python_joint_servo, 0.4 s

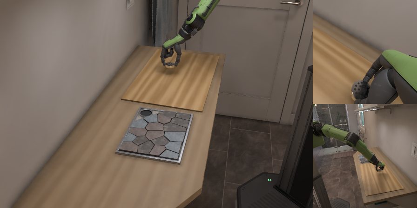R joints -50 79 83 -10 118, 320 -593 61, 14 15 -98, 75 -66 1, 24, tips 15 19 124, 15 72 125, 7 45 63, -10 43 56. Torso joints 833. Base. Camera 1208 547 732, -49 -69 -53, -82 58 1
arm.servo_j([-0.881, 1.372, 1.454, -0.171, 2.059])
arm.gripper.move(0.024)
arm.move_thumb(0.015, 0.019, 0.124)
arm.move_index(0.015, 0.072, 0.125)
arm.move_middle(0.007, 0.045, 0.063)
arm.move_ring(-0.010, 0.043, 0.056)
torso.move(0.833)
base.move(0.000, 0.000, 0.000)

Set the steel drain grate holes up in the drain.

arm.servo_j([-0.882, 1.376, 1.461, -0.177, 2.063])
arm.gripper.move(0.009)
arm.move_thumb(0.016, 0.036, 0.120)
arm.move_index(0.017, 0.055, 0.121)
arm.move_middle(0.007, 0.044, 0.063)
base.move(0.000, 0.000, 0.160)
